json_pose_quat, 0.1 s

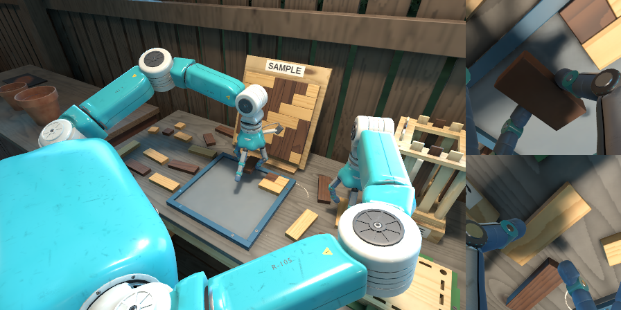R 596 -232 60, 0 0 -100, -50 86 0, 43, tips 0 -28 123, 96 0 108, 0 28 123, -96 0 108. L 496 49 64, 0 1 -100, 42 -91 -1, 32, tips 0 22 123, 88 0 115, 0 -23 123, -87 0 116. Base. Camera 84 -448 588, 45 65 -60, 81 -59 -4
{"right": {"position": [0.596, -0.232, 0.060], "rotation": [0.000, 0.262, -0.965, 0.002], "gripper": 0.043, "thumb": [0.000, -0.028, 0.123], "index": [0.096, 0.000, 0.108], "middle": [0.000, 0.028, 0.123], "ring": [-0.096, 0.000, 0.108]}, "left": {"position": [0.496, 0.049, 0.064], "rotation": [0.003, -0.977, -0.213, 0.000], "gripper": 0.032, "thumb": [0.000, 0.022, 0.123], "index": [0.088, 0.000, 0.115], "middle": [0.000, -0.023, 0.123], "ring": [-0.087, 0.000, 0.116]}, "base": [0.000, 0.000, 0.000]}

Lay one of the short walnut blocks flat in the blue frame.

{"right": {"thumb": [0.000, -0.028, 0.122], "index": [0.097, 0.000, 0.109]}, "left": {"position": [0.497, 0.041, 0.055], "rotation": [-0.001, -0.985, -0.170, 0.001], "gripper": 0.017, "thumb": [0.000, 0.019, 0.123], "index": [0.091, 0.000, 0.112], "middle": [0.000, -0.018, 0.121], "ring": [-0.091, 0.000, 0.113]}}
